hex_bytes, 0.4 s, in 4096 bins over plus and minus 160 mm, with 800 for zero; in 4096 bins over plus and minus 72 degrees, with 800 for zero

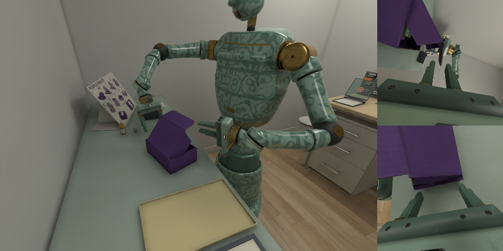R -171 406 768, 26 91 -33, -78 0 -62, 85. L 49 333 622, -83 6 55, -12 -99 -8, 25. Base. Camera 1314, 0 46 89, 100 1 0

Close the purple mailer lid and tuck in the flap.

8727B36817D97947FE3AF98C7B28548EC7BC862FFF800800800
